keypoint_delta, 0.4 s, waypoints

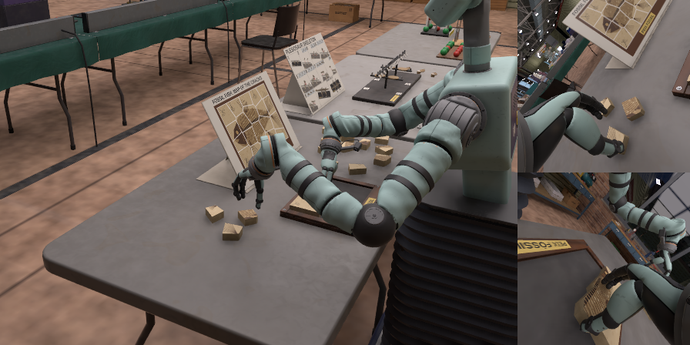R 215 729 1399, -8 98 -20, -30 -22 -93, 66, tips 12 0 104, 18 78 106, 4 78 105. L -10 668 1215, -1 100 1, 68 1 -74, 51, tips 13 -7 105, 18 -71 106, 3 -70 105. Base. Camera 771, 1 44 90, 100 -2 0

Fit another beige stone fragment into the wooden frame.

R500500501499499498501501506t500500500i500500500m500500500 L500500500503499497497499504t500501500i500500500m500500500 B500499500
